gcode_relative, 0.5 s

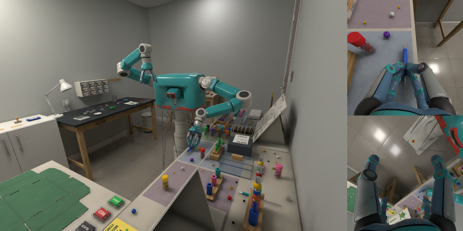R 349 -60 398, 0 0 -100, 0 100 0, 126, tips 0 -73 123, 72 0 123, 0 72 123, -72 0 123. L 474 338 31, 71 0 -70, 50 -71 50, 6, tips 0 8 123, 6 0 123, 0 -12 125, -12 0 125. Base. Camera 1267 732 496, -80 -52 -29, -53 85 -5

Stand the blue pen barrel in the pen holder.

T2 G91 G1 X-1.1 Y0.3 Z29.4 A0.0 B0.0 C0.0 S0.0
T2 M100 (index) 2.0 0.0 0.2
